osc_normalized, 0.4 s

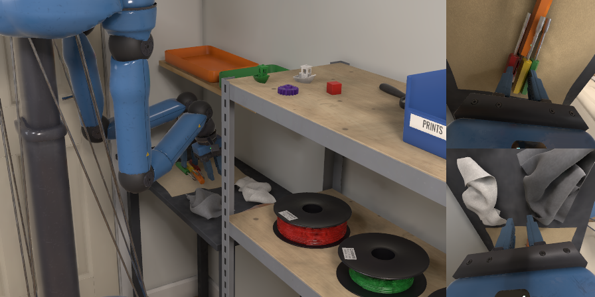R 399 -87 83, 24 0 -97, -97 3 -24, 27. L 423 146 34, 2 0 -100, -100 2 -2, 33. Base. Camera -527 -1724 899, 47 81 -36, 86 -50 0

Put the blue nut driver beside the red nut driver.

[0.000, 0.000, 0.000, 0.000, 0.000, 0.000, 0.43, -0.037, 0.083, 0.126, 0.010, -0.060, -0.127, 0.31, 0.000, 0.000, 0.000]
